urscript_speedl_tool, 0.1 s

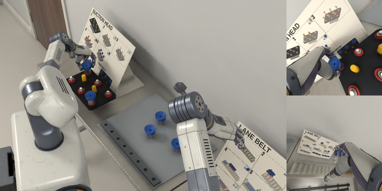R 181 926 738, 0 100 0, 96 0 28, 96, tips 15 -12 123, 21 106 124, 4 106 125, -13 107 122, -28 104 102. L -323 1342 1576, -1 100 0, -87 -1 -49, 42, tips 16 -19 124, 24 -75 125, 6 -76 126, -10 -42 56, -22 -42 51. Base. Camera 1445, -2 70 71, 100 3 0

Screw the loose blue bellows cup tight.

speedl(in_tool([0.000, 0.000, 0.000, 0.00, 0.00, 0.00]), a=5) # right
rq_move(0) # right
set_thumb([0.000, 0.000, 0.000]) # right
set_index([0.000, 0.000, 0.000]) # right
set_middle([0.000, 0.000, 0.000]) # right
set_ring([0.000, 0.000, 0.000]) # right
set_little([0.000, 0.000, 0.000]) # right
speedl(in_tool([0.000, 0.000, 0.000, -0.02, -0.01, -1.86]), a=5) # left
rq_move(126) # left
set_thumb([-0.004, 0.014, 0.000]) # left
set_index([0.000, -0.012, 0.000]) # left
set_middle([0.000, -0.017, 0.001]) # left
set_ring([0.000, 0.000, 0.000]) # left
set_little([0.000, 0.000, 0.000]) # left
set_base([0.000, 0.000, 0.00])
